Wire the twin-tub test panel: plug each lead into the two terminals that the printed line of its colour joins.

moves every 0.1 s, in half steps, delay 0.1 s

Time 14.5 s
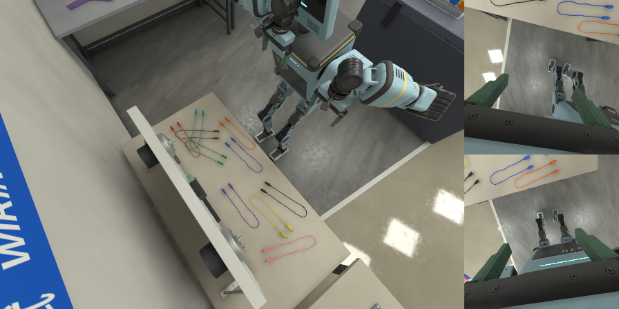C568 R542665421500600500442500582110e500631482 L589682365501600500442500581110e663648354

hold
B501501500
B505505500
B510511500
B514517500
B518521501
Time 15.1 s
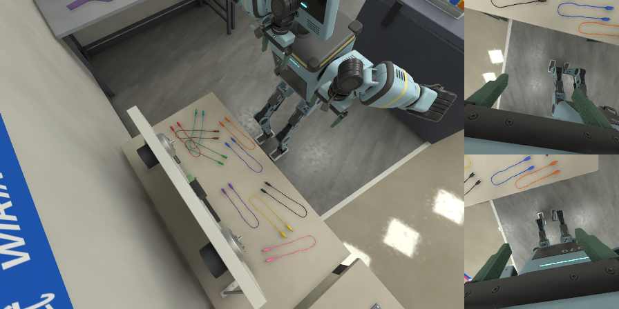C568 R542664419500600500442500582110e500631479 L589682363500600500442501581110e662648351

B522525501
B526529501
B528532500
B530534500
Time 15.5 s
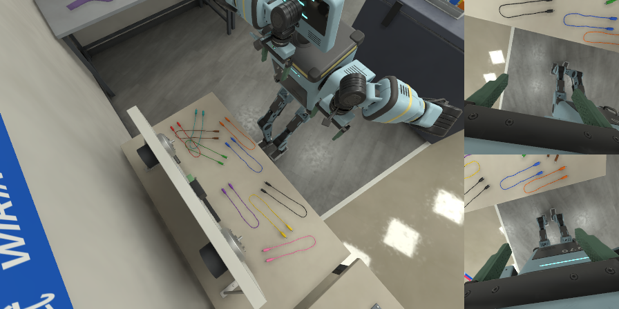C568 R540664404500600500442500581110e499631465 L588682348500600500441500581110e661648337

B531536501
B531536501
B531535501
B530534500
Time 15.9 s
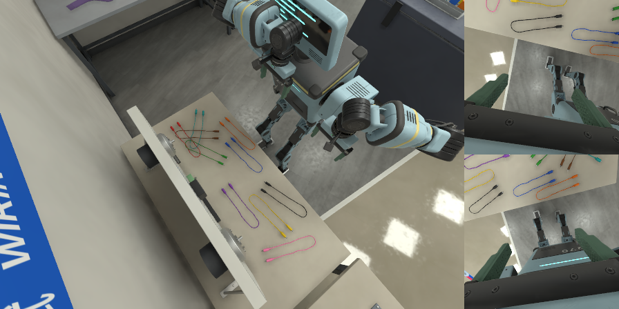C568 R538665383500600500442500581110e497631444 L586682327501600500441500581110e660648317

B528532500
B525529501
B522526501
B519522500
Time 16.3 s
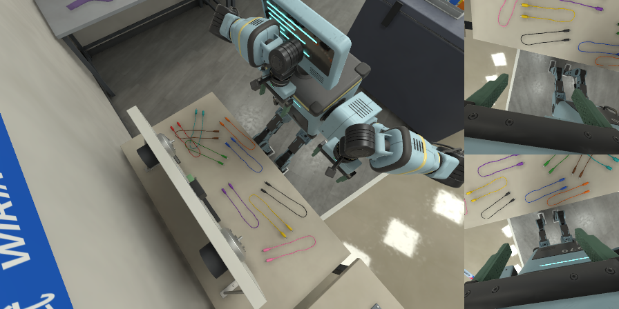C568 R537665364500600500442500581110e495631425 L584682308501600500441500581110e658648298

B515517500
B511512500
B506507500
hold
